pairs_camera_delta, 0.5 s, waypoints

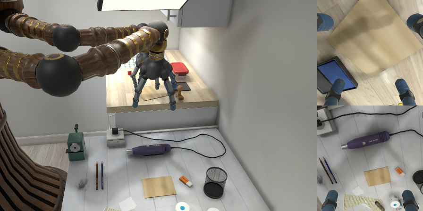R -13 -49 1081, -3 78 63, 65 49 -58, 195, tips 0 -110 179, 109 0 179, 0 109 179, -109 0 179. L -49 -134 1411, 11 88 47, -88 31 -37, 151, tips 0 85 179, 84 0 179, 0 -85 179, -85 0 179. Camera 1582, 4 -86 -51

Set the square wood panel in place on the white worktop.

R: position x=+0 y=+0 z=+0 | L: position x=+3 y=+49 z=+26 rotation rx=+2.1 ry=-4.2 rz=+7.2 grip=-1 thumb thumb_x=+0 thumb_y=+0 thumb_z=+0 index index_x=+1 index_y=+0 index_z=+0 middle middle_x=+0 middle_y=+0 middle_z=+0 ring ring_x=+0 ring_y=+0 ring_z=+0
